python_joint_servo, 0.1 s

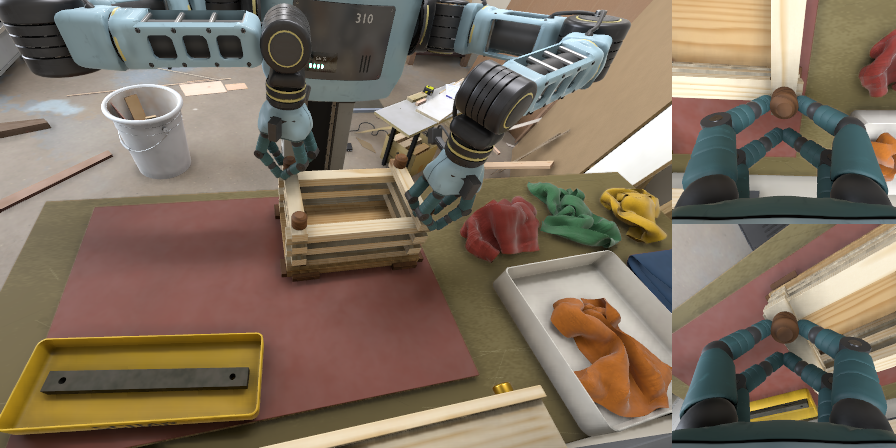R joints 94 49 -83 134 -82 95 -158, 328 -127 160, 0 0 -100, 46 89 0, 19, tips 19 -17 130, 19 19 130, -19 5 126, -19 -6 127. L joints 104 36 -98 100 -79 88 157, 466 114 159, 0 0 -100, -6 100 0, 19, tips 19 17 131, 19 -18 131, -19 -7 127, -19 5 127. Torso joints 662. Base. Camera 790 -162 551, -62 20 -76, 17 98 12
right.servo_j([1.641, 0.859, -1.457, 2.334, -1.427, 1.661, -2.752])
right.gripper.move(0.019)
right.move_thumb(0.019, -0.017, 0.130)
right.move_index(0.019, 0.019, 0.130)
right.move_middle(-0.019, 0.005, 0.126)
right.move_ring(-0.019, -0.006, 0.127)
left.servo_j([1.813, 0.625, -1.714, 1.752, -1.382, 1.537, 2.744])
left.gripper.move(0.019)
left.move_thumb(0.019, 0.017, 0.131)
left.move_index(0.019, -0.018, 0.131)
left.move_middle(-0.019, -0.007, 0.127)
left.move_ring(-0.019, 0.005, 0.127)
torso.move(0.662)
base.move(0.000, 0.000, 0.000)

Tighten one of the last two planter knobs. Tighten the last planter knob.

right.servo_j([1.660, 0.901, -1.470, 2.368, -1.413, 1.653, -2.218])
right.gripper.move(0.004)
right.move_thumb(0.019, -0.006, 0.126)
right.move_index(0.019, 0.002, 0.124)
right.move_middle(-0.019, 0.001, 0.124)
right.move_ring(-0.019, -0.001, 0.125)
left.servo_j([1.786, 0.596, -1.680, 1.742, -1.397, 1.553, 2.229])
left.gripper.move(0.004)
left.move_thumb(0.019, 0.000, 0.123)
left.move_index(0.019, 0.008, 0.119)
left.move_middle(-0.019, 0.005, 0.121)
left.move_ring(-0.019, -0.006, 0.120)
